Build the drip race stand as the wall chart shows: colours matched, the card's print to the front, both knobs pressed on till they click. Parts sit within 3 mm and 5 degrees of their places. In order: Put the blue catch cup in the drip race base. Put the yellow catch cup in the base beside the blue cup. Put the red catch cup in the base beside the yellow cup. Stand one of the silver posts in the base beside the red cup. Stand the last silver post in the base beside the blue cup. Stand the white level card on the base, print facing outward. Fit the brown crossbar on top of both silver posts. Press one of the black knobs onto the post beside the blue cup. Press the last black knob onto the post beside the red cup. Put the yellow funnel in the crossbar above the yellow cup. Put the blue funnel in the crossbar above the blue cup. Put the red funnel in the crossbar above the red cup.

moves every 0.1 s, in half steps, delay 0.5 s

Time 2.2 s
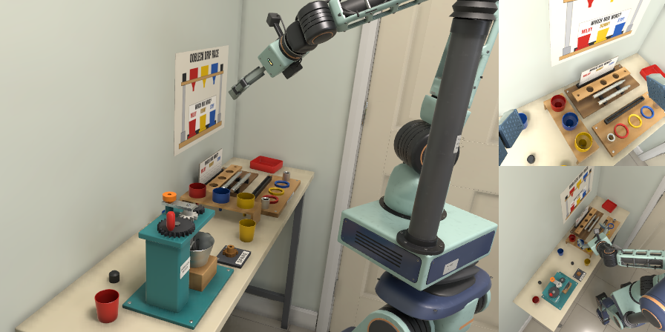C520 R505548533457558569565466568138e619480484

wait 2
Re500500487
Re499500477
hold
Re499500480
R497504500500500500460
R489524499497496500460e487498487
R474550500493490501460
R464572504491486502460
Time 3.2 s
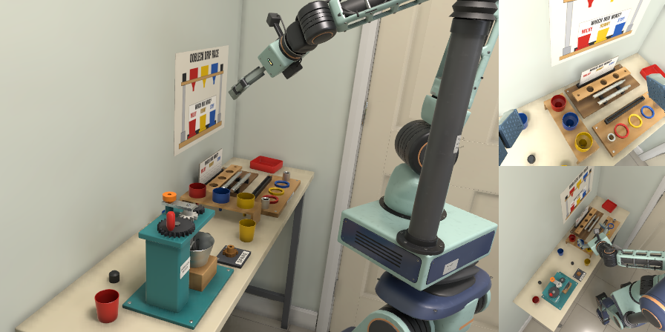C520 R505548533457558569565466568138e618480481

R456586503488482502460
R454592501488480502467
R453592500488482502500
R453592500488482502500
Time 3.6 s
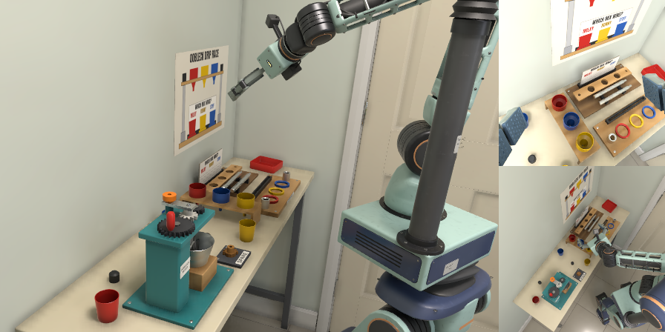C520 R504550533456559568564467569127e617480478

R454592501488482502500
R459586500488482502500
R463580499490482503500
R462578500490484503500
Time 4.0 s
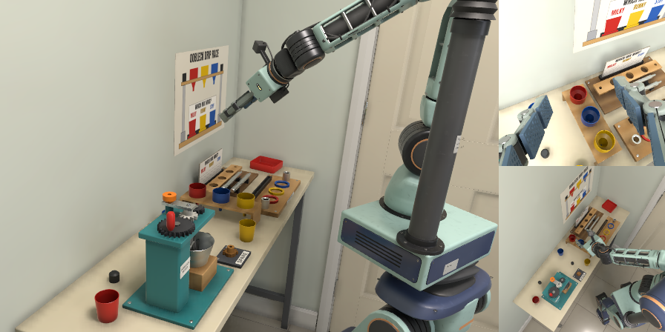C520 R495568533448563558555473579070e605479480

R458588499488482502500e424530575
R453592500488482502500e430542607
R452590501487482503500e443556629
R452590498487480503500e456572642
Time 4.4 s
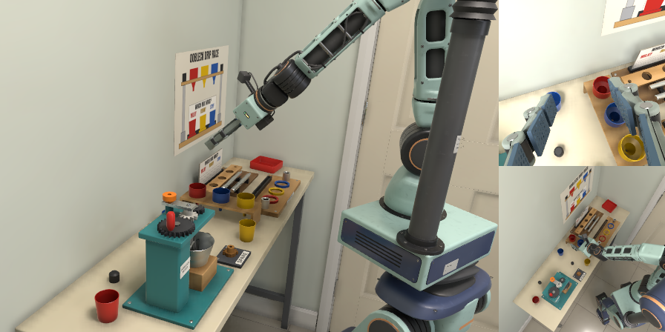C520 R484590533440567544543481588067e583481487

R450590499487480503500e467586643
R454578501490482503500e481592632
R464566501493484504500e494590613
R473548502493490504500e500572582
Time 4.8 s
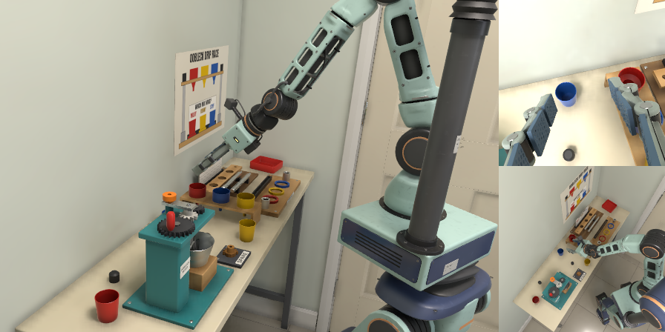C520 R476607534436570532534488593067e571487501

R486522501e502538540
hold
R500500500501498502500
hold
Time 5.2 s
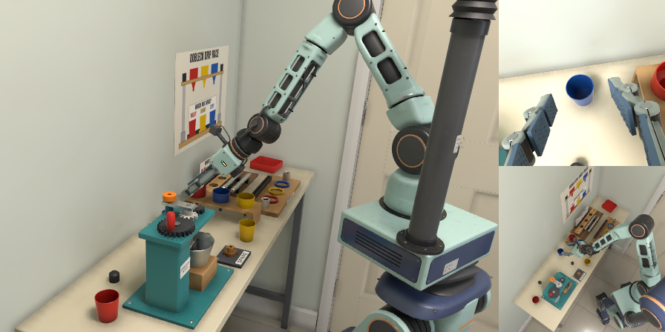C520 R466627533432571516520497598067e562504530

hold
R484520503e489526514
R469540507e480550529
R464546506e477560532
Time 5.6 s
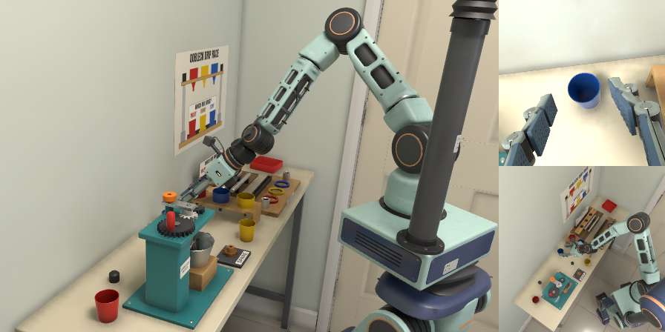C520 R463633533430571511516500599067e563514541

R468540505e482556528
R477528503e488544520
R486518501500500500500e493528514
R494508502e498514507
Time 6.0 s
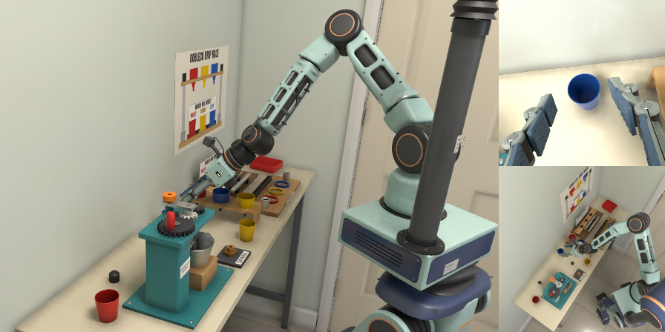C520 R461635534430570511515500599066e562516542

R498502501e500506503
Re501502502
hold
R500500500500500500478
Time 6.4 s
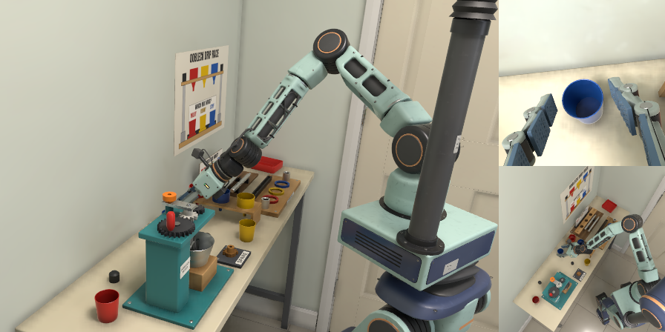C520 R454643535430571511515500599067e557528548

hold
hold
hold
hold
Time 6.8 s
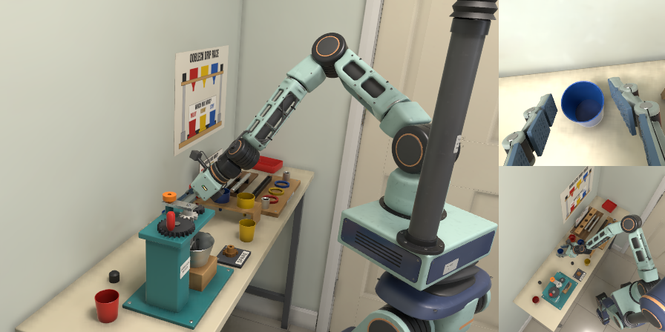C520 R454645535430571511516500599067e557529549

hold
R500496500
R501474502e513484500
R503450503500502500500e522464492
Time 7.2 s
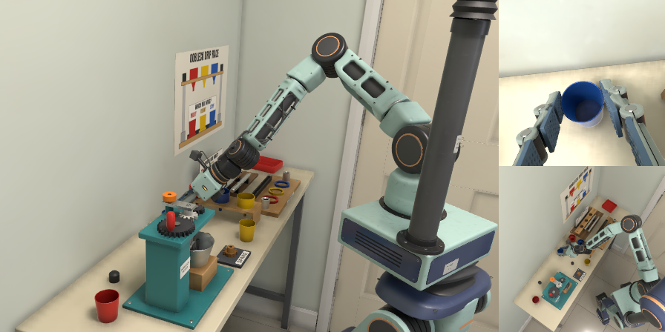C520 R454645535430571511515500599046e557529549

R512432511500508500500e528442477
R522424521500514500500
R532420533500520500500
R540422542500524500500
R552432553500528500500
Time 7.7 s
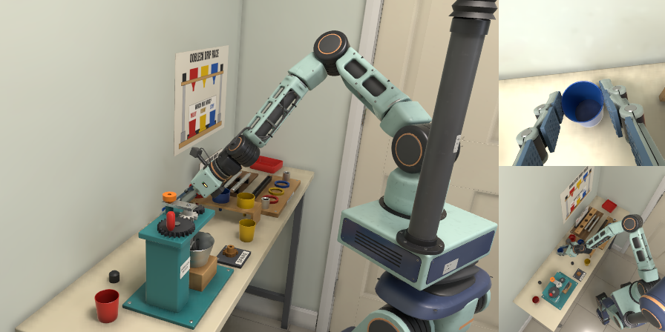C520 R454641536430571511516500599046e558528549

R562446566499532498500
R572468575499534498500
R575490576502532499500
R577506579502530499500
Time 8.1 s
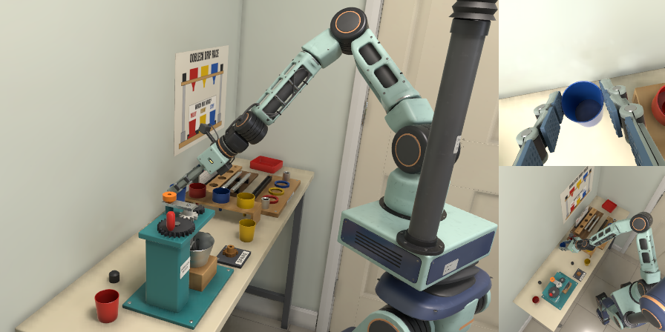C520 R460624541432570519528500596046e565513542

R577512579500530500500
R576520577500530500500
R576526577502530499500
R576528577502528499500
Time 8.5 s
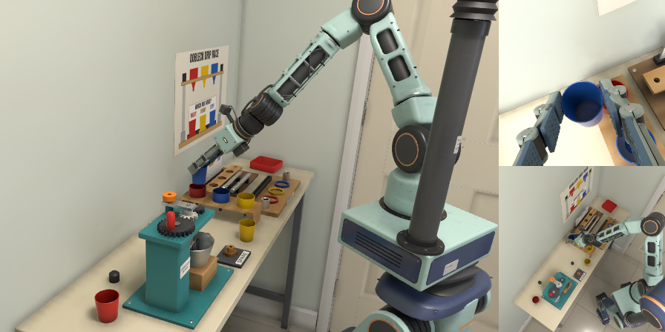C520 R474614556438571534550501587046e575500533

R575526576500528500500
R575526573500528500500
R578526576502528499500
R575524576502528499500e522518526
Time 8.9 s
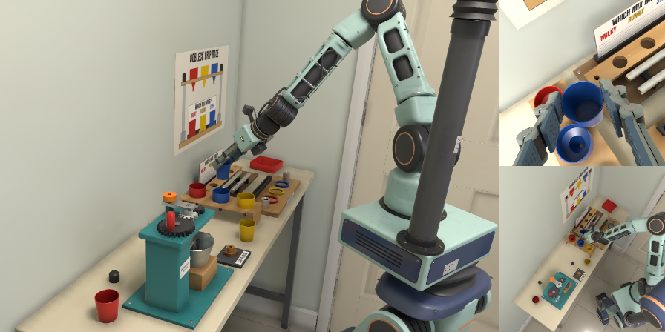C520 R491617573448571547568501574046e582499535

R576526577500530500500e521520529
R578526576500530500500e519522526
R575526573500528500500e516522523
R574524571500526500500e515522521
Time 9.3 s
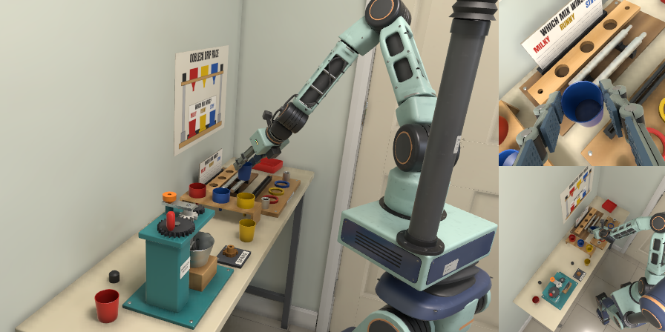C520 R509624591460571559583500556046e588503542

R572524573502526499500e513522523
R561520559500522497500e510522518
R547514544500518500500e506516513
R525508524500510500500e502508506
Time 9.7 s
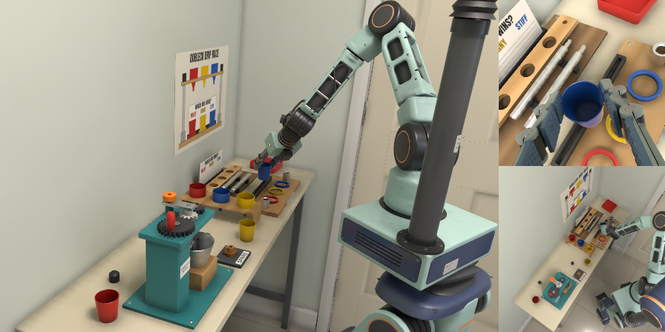C520 R524629606472571565592501539046e592507546

hold
hold
R499498498
hold
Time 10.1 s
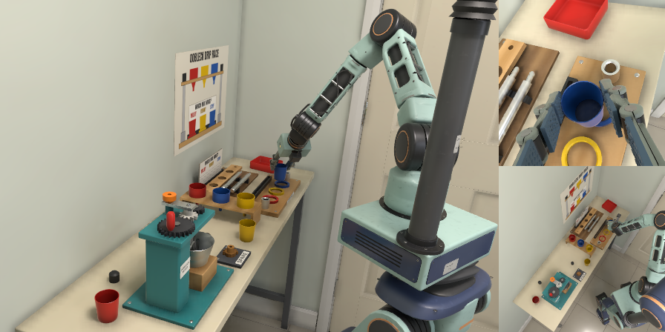C520 R540634622485571569598500520046e596512551

R498506501
R498514501
R498522501
R498524501
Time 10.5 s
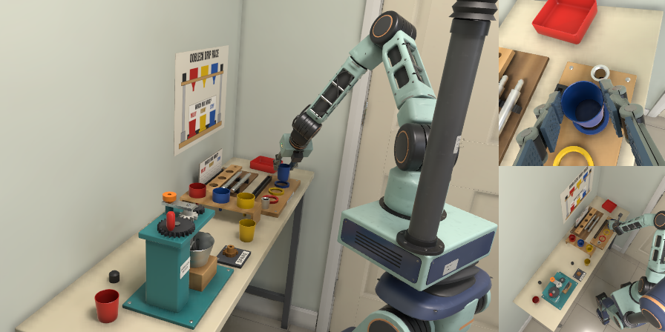C520 R541634623487571569598500519046e595513552

R500520500
R500512500
hold
hold
hold
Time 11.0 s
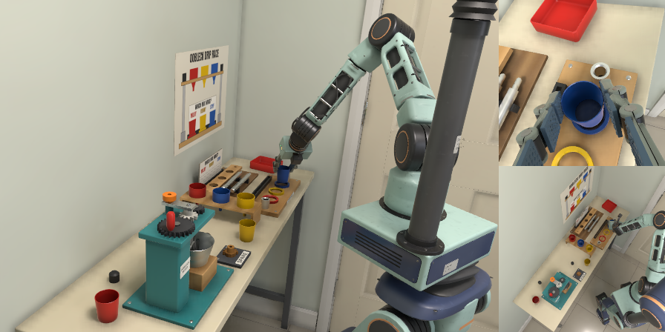C520 R540637623487571569598500519046e595515553

R502500499500502500520
hold
R500500500
hold
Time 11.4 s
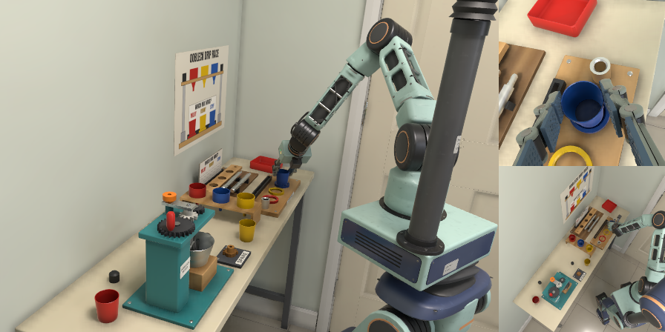C520 R540640623487571569598500519046e595517555

hold
hold
hold
hold
R501476492
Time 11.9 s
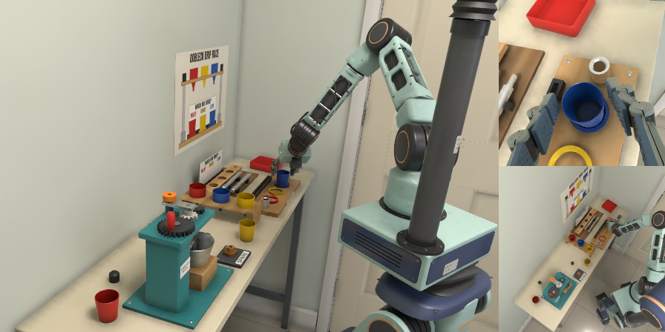C520 R540640623487571569598500518066e595517555

R501452479
R495446453498498501500
R487458430497496500500
R478468417499496498500
R474478408499496498500e485468466
R471484405497496500500e483472470
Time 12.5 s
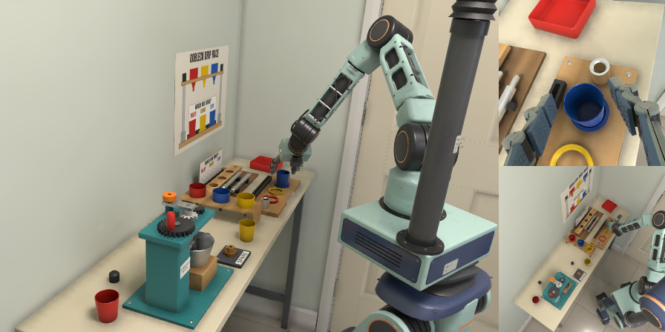C520 R540636622487571569598500518066e595516554

R469486402497494500500e479474468
R469490402497494500500e475478469
R470494400496494498500e472482472
R473496403e468488474
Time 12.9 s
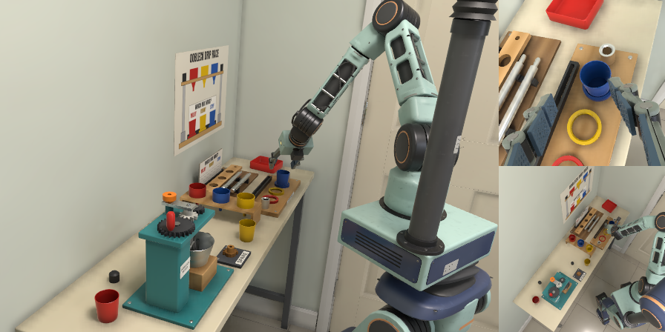C520 R537627606485571568598500521066e594505544

R471500405497496500500e465494479
R469506402497494500500e460500483
R470508403496494498500e454506488
R470512403496494498500e450512492
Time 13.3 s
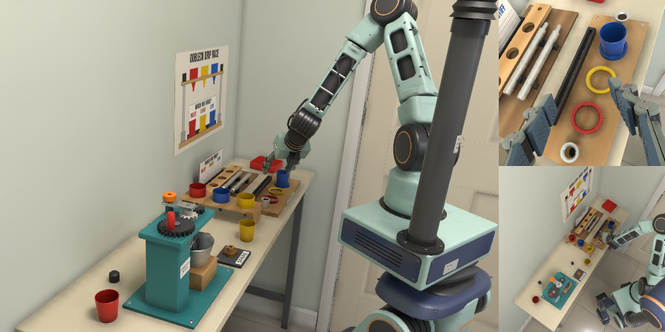C520 R530624581482573566597500526066e588498536

R470516403499494498500
R470520403497494500500
R471520405497496500500
R472520406497496500500
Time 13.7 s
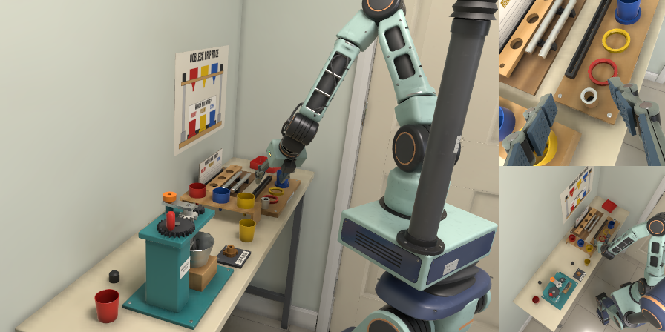C520 R524625562480574564596501529066e581497532

R471522408496494498500
R475518422e443532487
R483514441499496498500
R492508471
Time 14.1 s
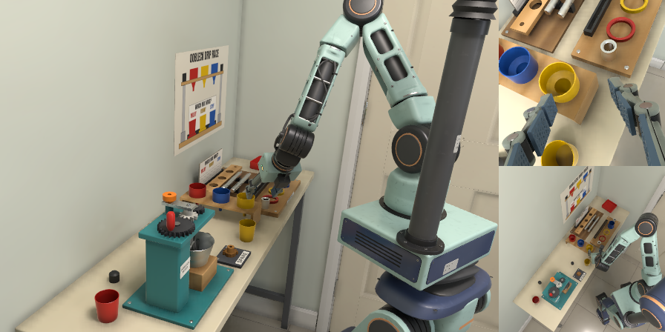C520 R518628541478575562595500533066e569501531

hold
R500500500498500501500
hold
R500500500
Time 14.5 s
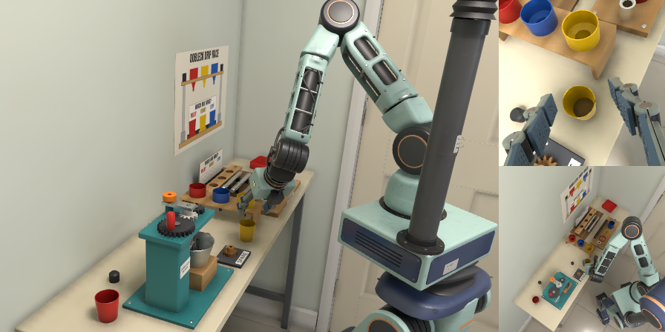C520 R512633522477576560594500535066e554508527

R500504503
R495520509
R491538518
R489544522
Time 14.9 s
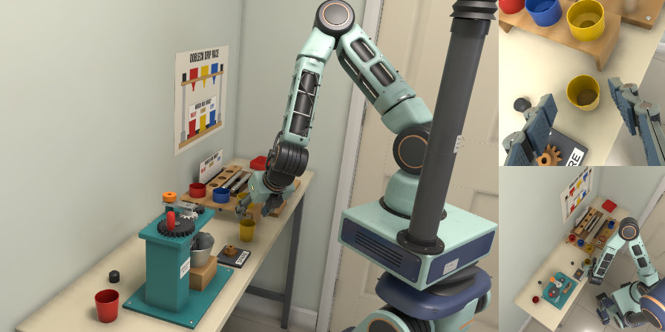C520 R511633520476577560593500536066e551510526

R491542523500502500500
R494530518
R496518511
R498508507
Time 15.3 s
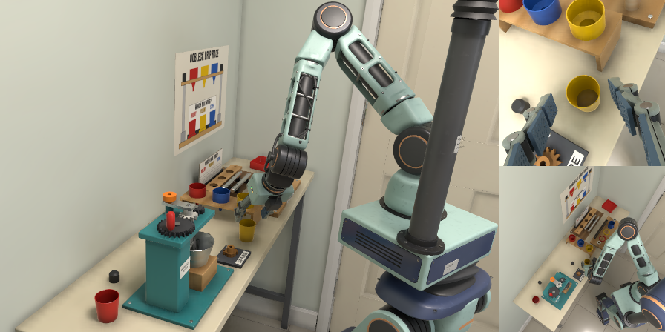C520 R511636521476577560593500536066e550511527

hold
hold
hold
R499500498500498500478
